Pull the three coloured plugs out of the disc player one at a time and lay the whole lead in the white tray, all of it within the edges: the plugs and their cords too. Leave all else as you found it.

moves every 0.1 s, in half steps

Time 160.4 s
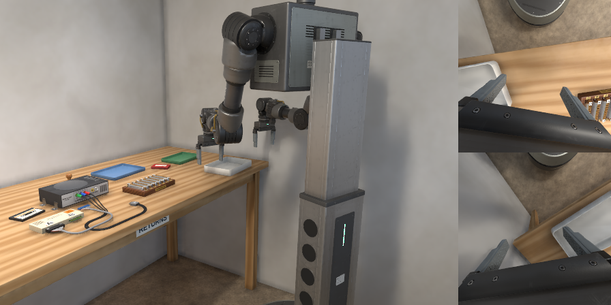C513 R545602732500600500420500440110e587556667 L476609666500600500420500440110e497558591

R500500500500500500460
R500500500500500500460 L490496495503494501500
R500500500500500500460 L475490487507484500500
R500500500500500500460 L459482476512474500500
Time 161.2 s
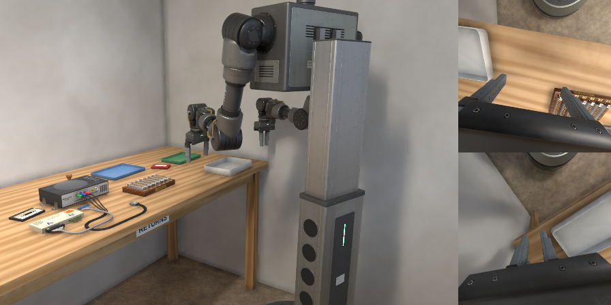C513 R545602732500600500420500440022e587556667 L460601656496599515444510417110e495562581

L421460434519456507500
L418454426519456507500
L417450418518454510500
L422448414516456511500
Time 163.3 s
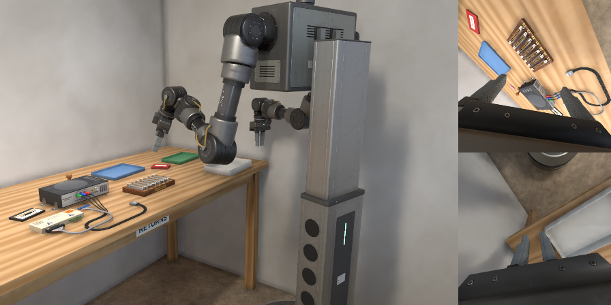C513 R537602731500600500423500436022e582556668 L425574609460587528508533406110e488566542

R499498498 B502500533
B502500539
R497500499 L499500498 B502500543
B502500548
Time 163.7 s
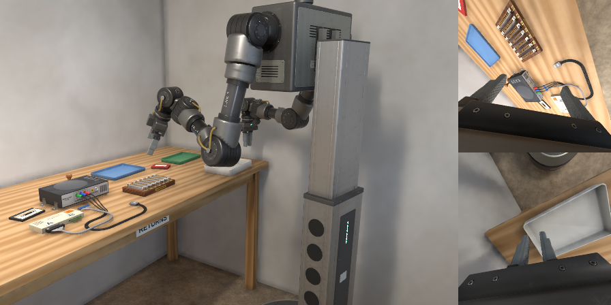C513 R520602727500600500430500428022e571556669 L421574593457587523518533407110e492566534

B502500552
B503500558
B503500562
B503500565
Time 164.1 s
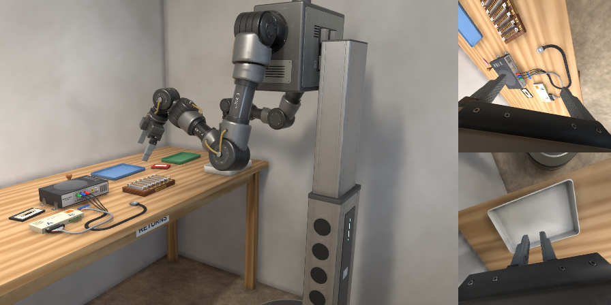C513 R498602718500600500441500419022e555556669 L420574572454587517531533411110e499566523

B503500570
R499500498 L501500497 B503500573
B503500575
B504500578
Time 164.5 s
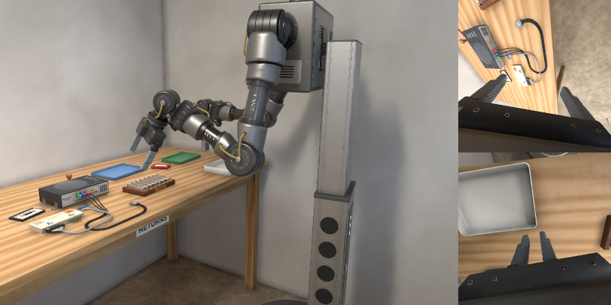C513 R465602698500600500462500408022e535556665 L424574538452587505551533421110e512566510

B504500581
B504500584
B504500585
B504500586
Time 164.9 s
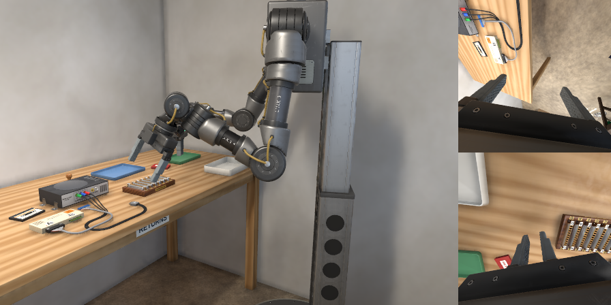C513 R437602670500600500486500401022e513556654 L436574504452587494569533436110e528566499

B504500587
B504500589
B505500588
B505500590
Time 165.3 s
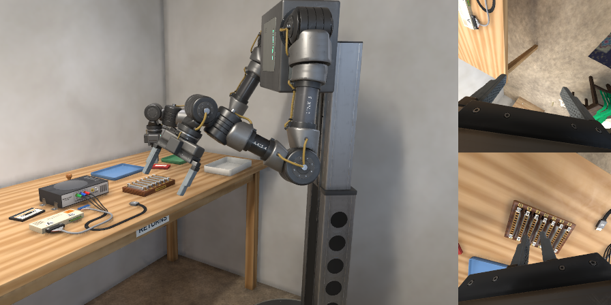C513 R416602634500600500512500401022e493556638 L458574474455587481583533455110e548566492

B504500588
B504500588
R502498499 B504500585
B504500585
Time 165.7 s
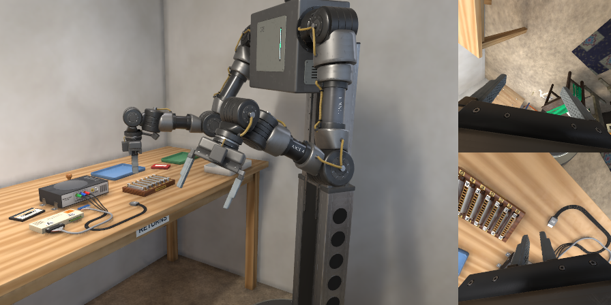C513 R405602594500600500536500407022e479556618 L486574449461587471592533478110e569566490

B504500584
B504500581
B504500579
B504500576
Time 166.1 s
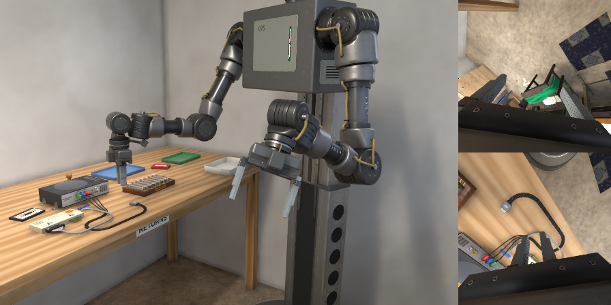C513 R404602555500600500558500418022e470556596 L518574434469587462594533501110e588566494

B504500572
R499500503 B503500570
B503500566
B503500561
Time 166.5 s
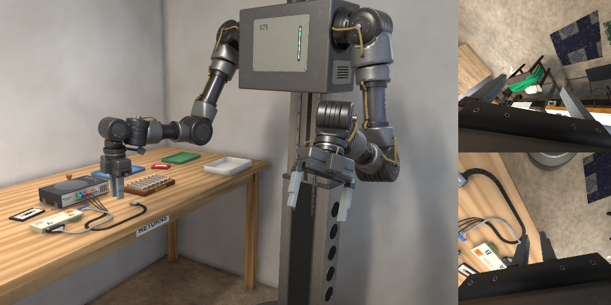C513 R411602523500600500573500432022e467556576 L547574427478587457592533520110e604566500

B503500557
L498500501 B503500552
B503500547
B502500542
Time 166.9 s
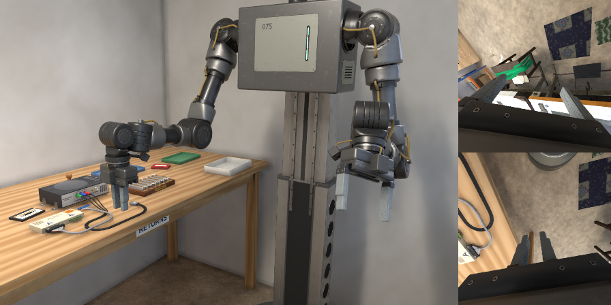C513 R421602499500600500583500444022e468556560 L570574426485587454588533534110e615566507

R499498503 B502500537
B502500533
R499500503 L498498501 B501500527
B501500522
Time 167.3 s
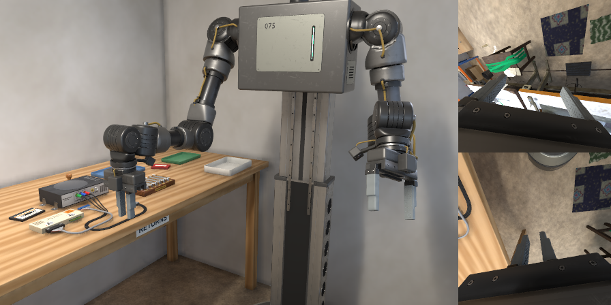C513 R429602485500600500588500453022e469556551 L584574428490587452584533543110e621566512

B501500516
R498500501 L497500499 B501500510
hold
hold
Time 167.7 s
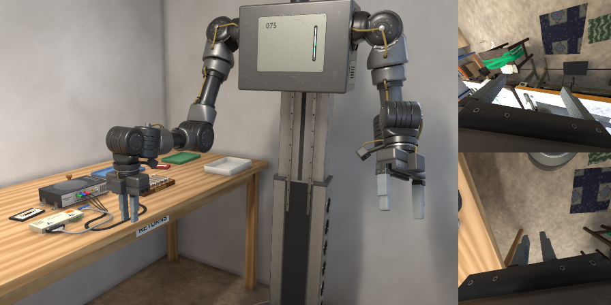C513 R431602481500600500590500456022e470556548 L588574428491587452583533546110e623566514

hold
hold
R494500502499500503500
R481498500498500508500
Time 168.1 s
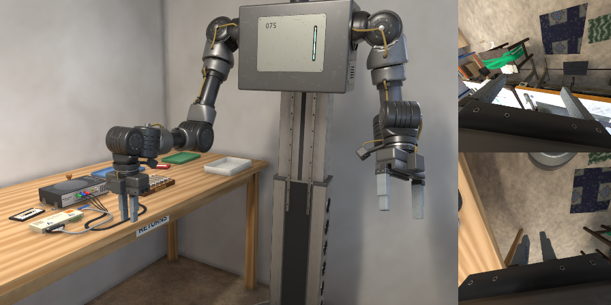C513 R431602481500600500590500456022e470556548 L588574428491587452583533546110e623566514

R467498500498498515500
R452496502497498521500
R438494506495496527500
R426492507495494534500
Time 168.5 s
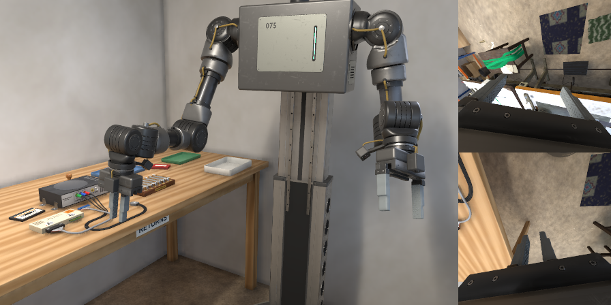C513 R421601481485599498589512457022e463556552 L588574428491587452583533546110e623566514

R420490508494492539500
R414486510492488543500
R410486515493484545500e433486559
R410486522494480546500e431480563 L501500502
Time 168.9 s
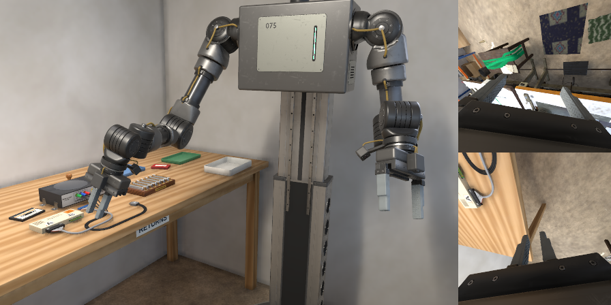C513 R404598483458590491585537463022e450554562 L588574428491587452583533545110e623566514

R414486528496476550500e426474573
R421488536496472550500e421466581
R427494549499468548500
R434498561502464544500 L500498500
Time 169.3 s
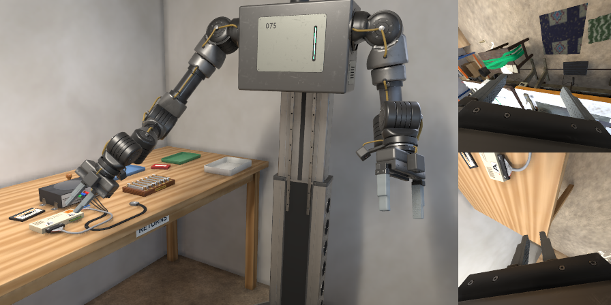C513 R387596490432570478573564478022e434547578 L588575428491587452583533546110e623566514

R442502572504462540500e427438591
R451508588506460536500e430428592
R458510605510458531500e435418591
R466512621516458525500e444414590
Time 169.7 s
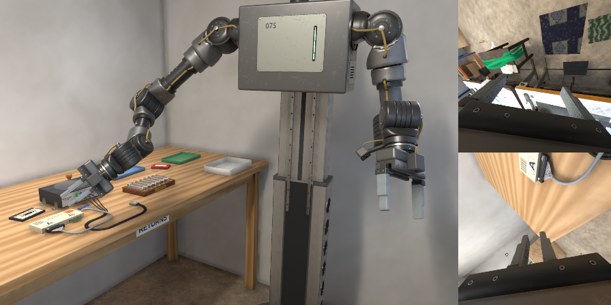C513 R377598508425552461557582500022e420533596 L588574428491587452583533545110e623566514

R471508637517460520500e450408586
R477506647519462514500e459404581
R480498652519466512500e468402572
R485492659521470508500e475404565
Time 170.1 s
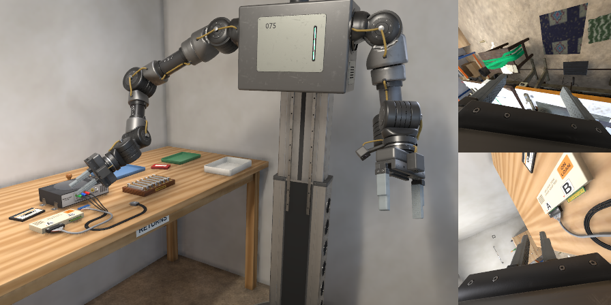C513 R371599538431550447544586525022e411513613 L588574428491587452583533545110e623566514

R491484655521474503500e483406558
R495478650520478502500e487410551
R498472639518482498500e493416545
R501470625515484498500e497426537
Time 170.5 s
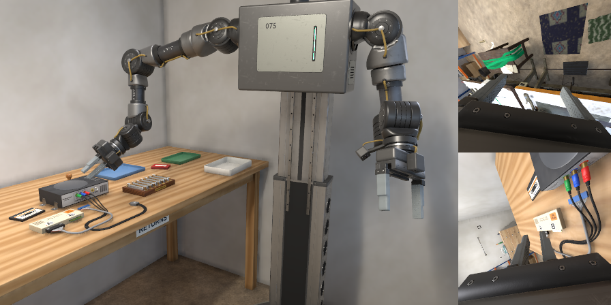C513 R370594569439557444537582543022e408495624 L588574428491587452583533546110e623566514

R502468608515488498500e500434531
R503472588513492499500e501450521
R504476566509494499500
R503482543504496500500
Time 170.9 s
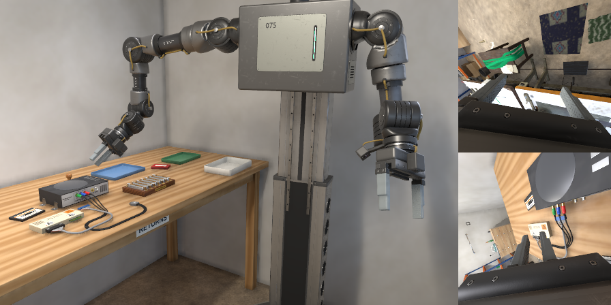C513 R370588588444562445535577553022e408483629 L588574428491587452583533545110e623565514

R503492524503498498500
hold
R500500500500500500500
hold
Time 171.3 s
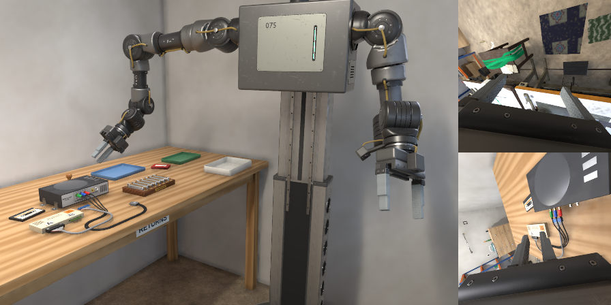C513 R371587591445563446535577554022e408481630 L588574428491587452583533546110e623565514

hold
hold
R500506500e500506500 L500506500e502508499
R500520500e500520500 L500522500e502522499
R500538500e500538500 L500538500e500538500
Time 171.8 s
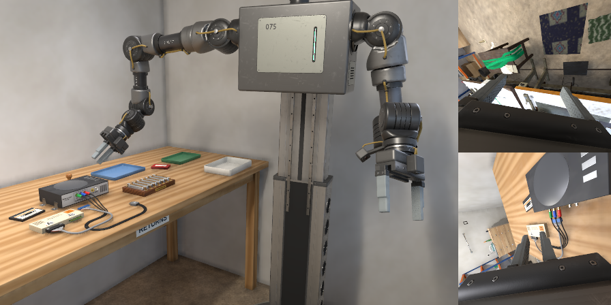C513 R371589591445563446535577554022e408483630 L588576428491587452583533546110e623567514

R500550500e499550498 L500550500e498546504
R500554500e501554497 L500554500e497548507
R499550498e499550498 L500550500e498546504
R500544500e500544500 L500544500e500544500
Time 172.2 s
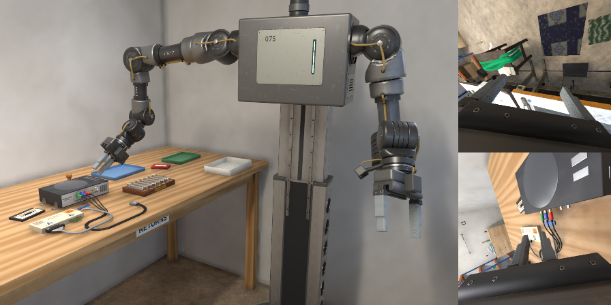C513 R371600591445563446535577554022e408494629 L588587428491587452583533545110e622577515

R500542500e500542500 L502542499e500544500
R500536500e501536502 L502538499e502542496
R500524500e500524504 L500524500e504534491
hold
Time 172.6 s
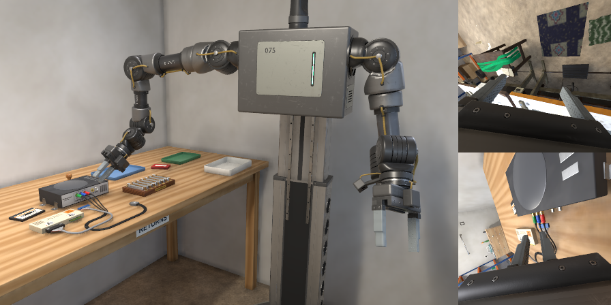C513 R370607590445563446535577554022e408502630 L588594428491587452583533546110e623585514

hold
hold
hold
hold
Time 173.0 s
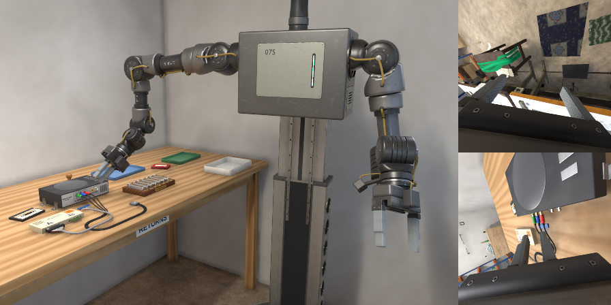C513 R371607591445563446535577554022e408502630 L588594428491587452583533546110e623586513

R495510503
R490520506
R482534509
R477540508
